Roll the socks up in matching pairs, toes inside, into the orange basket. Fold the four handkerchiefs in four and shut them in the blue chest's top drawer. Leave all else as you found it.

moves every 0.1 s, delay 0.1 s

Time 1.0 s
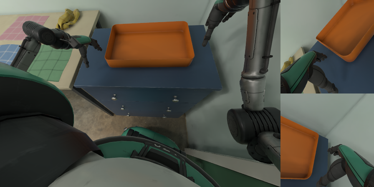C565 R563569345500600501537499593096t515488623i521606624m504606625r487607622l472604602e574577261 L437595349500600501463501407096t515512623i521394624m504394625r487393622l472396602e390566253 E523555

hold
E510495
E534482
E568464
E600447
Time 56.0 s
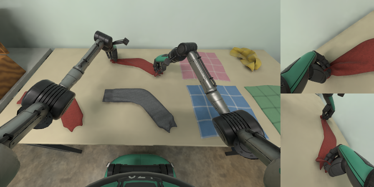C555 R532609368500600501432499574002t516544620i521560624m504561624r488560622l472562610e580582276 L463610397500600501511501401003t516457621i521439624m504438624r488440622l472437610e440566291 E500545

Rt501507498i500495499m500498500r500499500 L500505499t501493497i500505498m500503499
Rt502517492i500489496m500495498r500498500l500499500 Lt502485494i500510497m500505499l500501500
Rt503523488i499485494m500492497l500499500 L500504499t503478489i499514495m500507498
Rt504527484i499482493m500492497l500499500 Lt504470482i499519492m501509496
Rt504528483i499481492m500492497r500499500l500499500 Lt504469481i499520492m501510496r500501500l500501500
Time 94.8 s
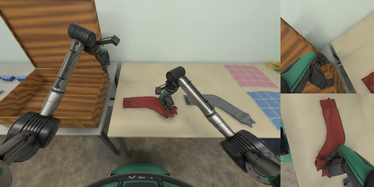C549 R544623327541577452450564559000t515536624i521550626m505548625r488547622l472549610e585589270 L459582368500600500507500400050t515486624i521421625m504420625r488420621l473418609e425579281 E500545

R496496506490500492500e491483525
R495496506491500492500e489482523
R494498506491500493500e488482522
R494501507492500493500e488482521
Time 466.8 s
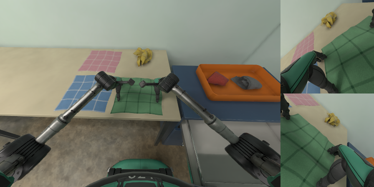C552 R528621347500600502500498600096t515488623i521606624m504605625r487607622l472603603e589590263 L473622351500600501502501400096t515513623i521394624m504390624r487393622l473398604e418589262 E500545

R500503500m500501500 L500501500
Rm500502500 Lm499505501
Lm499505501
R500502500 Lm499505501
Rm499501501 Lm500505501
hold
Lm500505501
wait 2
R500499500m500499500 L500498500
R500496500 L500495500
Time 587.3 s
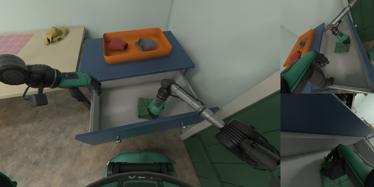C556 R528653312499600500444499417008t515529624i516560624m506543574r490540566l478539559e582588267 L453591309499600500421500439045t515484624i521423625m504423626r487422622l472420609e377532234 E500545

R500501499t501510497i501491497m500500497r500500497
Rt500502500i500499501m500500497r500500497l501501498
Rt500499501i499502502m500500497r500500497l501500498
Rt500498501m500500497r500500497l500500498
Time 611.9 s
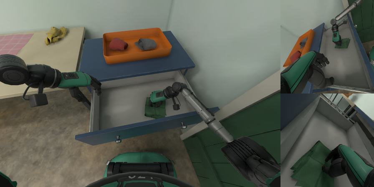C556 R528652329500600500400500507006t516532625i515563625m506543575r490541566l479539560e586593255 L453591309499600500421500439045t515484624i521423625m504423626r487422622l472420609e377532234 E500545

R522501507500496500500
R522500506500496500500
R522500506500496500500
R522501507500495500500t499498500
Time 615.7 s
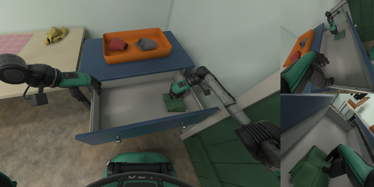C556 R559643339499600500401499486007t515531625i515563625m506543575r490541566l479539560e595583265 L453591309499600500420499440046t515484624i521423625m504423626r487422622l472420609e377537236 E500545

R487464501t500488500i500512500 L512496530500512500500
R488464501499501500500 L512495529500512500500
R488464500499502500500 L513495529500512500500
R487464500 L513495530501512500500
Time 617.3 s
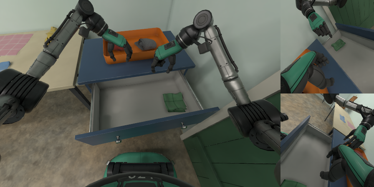C556 R528585339501600500400501499032t515515625i515579625m506543575r490541566l479539560e588574278 L480584361500600499400500500049t515485624i521421625m504421626r487420622l472419609e425557290 E500545

hold
hold
hold
hold
L499500500
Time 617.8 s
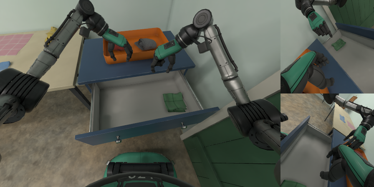C556 R528585340500600500400500499032t515515625i515579625m506543575r490541566l479539560e588574279 L480585361500600500400500499049t515485624i521421625m504421626r487420622l472419609e425557290 E500545

hold
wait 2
Rt500499499i500502500
Rt500493500i501508501m499501511r500499505l501500501
Rt500484501i503515501m498510532r499501525l501497513
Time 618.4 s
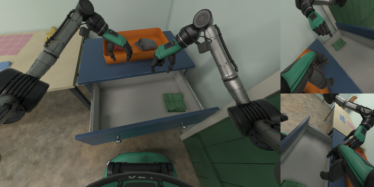C556 R528585340500600500400500499032t515514625i515580625m506543575r490541566l479539560e588574279 L480585361500600500400500499049t515485624i521421625m504421626r487420622l472419609e425557290 E500545

Rt500478499i505521499m498538546r496527550l499509537
Rt501481498i505518498m498559536r497558548l495542545
Rm500550516r499557526l491562528
Rm500524501r501533505l495550505
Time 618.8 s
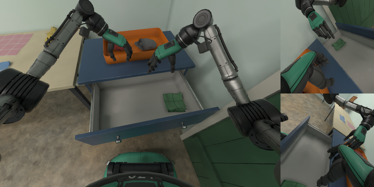C556 R528585340501600500400501499093t515490624i520605625m504591626r487580623l476564607e588574279 L480585361500600500400500499049t515485624i521421625m504421626r487420622l472419609e425557290 E500545

Rm500508499r501516498l499525494
Rr500509498l500510495
hold
Rm500501500
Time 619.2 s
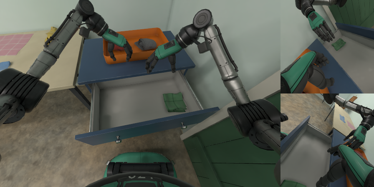C556 R528585340500600500400500499096t516488623i521604625m504606625r488606622l472602604e588574279 L480585361500600500400500499049t515485624i521421625m504421626r487420622l472419609e425557290 E500545

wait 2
B500501500
B499505501
B499511503
B498519505
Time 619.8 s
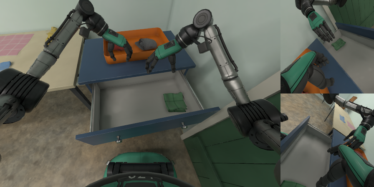C556 R528585339500600500400500499096t516488623i521604625m504606625r488607621l472602603e588574278 L480585361500600500400500499049t515485624i521421625m504421626r487420622l472419609e425557290 E500545

B497526507
B496533509
B495539510
B494545511
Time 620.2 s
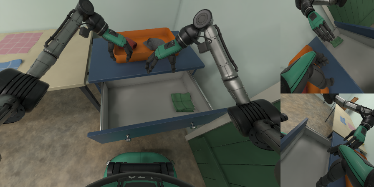C556 R528585340500600500400500499096t516488623i521604625m504606625r488607621l472602603e590574278 L480585361500600500400500499049t515485624i521421625m504421626r487420622l472419609e427557291 E500545

B494550513
B493554515
B492558516
B492562516
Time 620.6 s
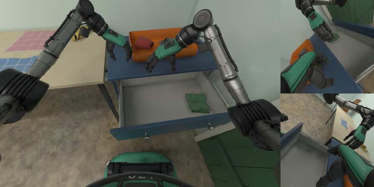C556 R528585339500600500400500499096t516488623i521604625m504606625r488607621l472602603e588574278 L480585361500600500400500499049t515485624i521421625m504421626r487420622l472419609e425557290 E500545

B492564516
B492565517
B491565517
B491564517
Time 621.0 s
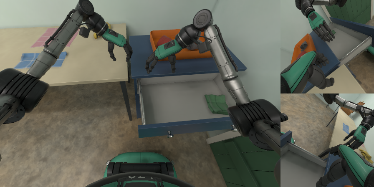C556 R528585340500600500400500499096t516488623i521604625m504606625r488607621l472602603e592574278 L480585361500600500400500499049t515485624i521421625m504421626r487420622l472419609e429557291 E500545

B492563517
B493561516
B493558515
B493555514
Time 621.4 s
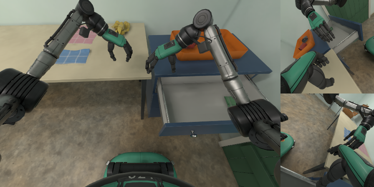C556 R528585340501600500400501499096t516488623i521604625m504606625r488607621l472602603e588574279 L480585361500600500400500499049t515485624i521421625m504421626r487420622l472419609e425557290 E500545

B493550513
B494544512
B495539511
B496533508
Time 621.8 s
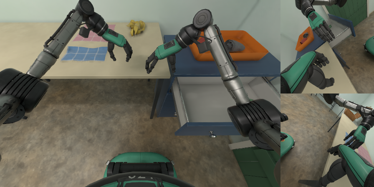C556 R528584340501600500400501499096t516488623i521604625m504606625r488607621l472602603e589574279 L480585361501600500400501499049t515485624i521421625m504421626r487420622l472419609e426557290 E500545

B497525506
B498518505
B499511503
B500505501
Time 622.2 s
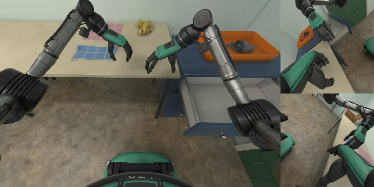C556 R528585340501600500400501499096t516488623i521604625m504606625r488607621l472602603e589574279 L480585361501600500400501499049t515485624i521421625m504421626r487420622l472419609e426557290 E500545

B503505501
B508511500
B514518500
B519525500
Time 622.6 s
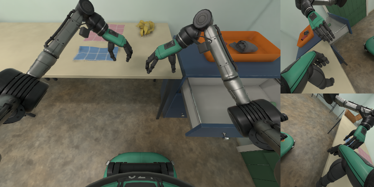C556 R528585340500600500400500499096t516488623i521604625m504606625r488607621l472602603e587574279 L480584361500600500400500499049t515485624i521421625m504421626r487420622l472419609e424557291 E500545

B523532500
B527538500
R499499500 B531542500
B534546500
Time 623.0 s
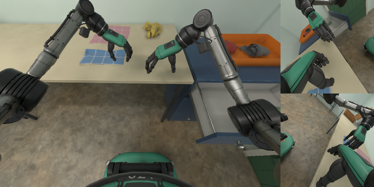C556 R528585340500600500400500499096t516488623i521604625m504606625r488607621l472602603e588574279 L480585361500600500400500499049t515485624i521421625m504421626r487420622l472419609e424557290 E500545

B536549501
B537551501
B537552500
B537552500
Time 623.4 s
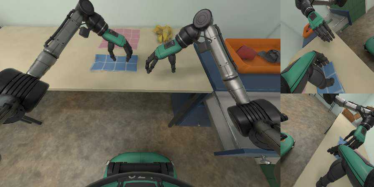C556 R528585339500600500400500499096t516488623i521604625m504606625r488607621l472602603e591574277 L480585361500600500400500499049t515485624i521421625m504421626r487420622l472419609e428557288 E500545

B537550501
B535547501
B532544500
B529540500
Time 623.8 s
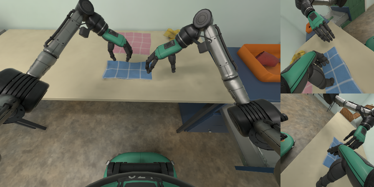C556 R528585339501600500400501499096t516488623i521604625m504606625r488607621l472602603e591574277 L480585361500600500400500499049t515485624i521421625m504421626r487420622l472419609e428557288 E500545

B526535500
B521529501
B516523500
B511516500
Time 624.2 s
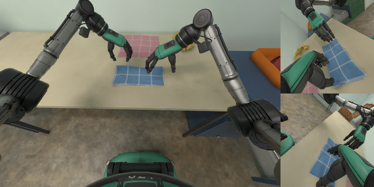C556 R528585339501600500400501499096t516488623i521604625m504606625r488607621l472602603e589574278 L480585361501600500400501499049t515485624i521421625m504421626r487420622l472419609e425557290 E500545

B506508500
hold
hold
hold
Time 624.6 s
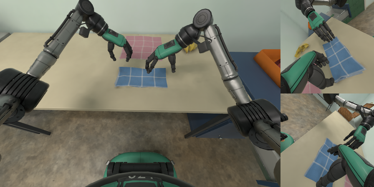C556 R528584340501600500400501499096t516488623i521604625m504606625r488607621l472602603e588574279 L480585361500600500400500499049t515485624i521421625m504421626r487420622l472419609e425557290 E500545

hold
R498500500t499503501i500499500r500499500l500499500 L500501500
R496502500t499510501i500494501m500494500r500493500l500495503 L505502500
R492505500t500515501i500489500m500488500r500488500l500491504 L511504500
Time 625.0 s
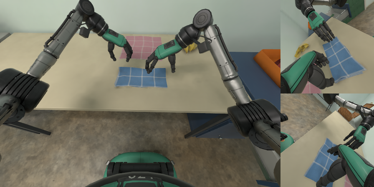C556 R528585339501600500400501499096t515490624i521601626m504606625r488606621l473600605e588574279 L480585361500600500400500499049t515485624i521421625m504421626r487420622l472419609e425557290 E500545

R490506500t500513500m500488500r500488500l500489504 L513506501
R489506500t500511500i500495498m500488500r500488500 L513507501
R489506500t500512500i500494499m500488500r500488500l500491501 L513506501
R489506499t500507500i500489500m500488500r500488500 L513506501
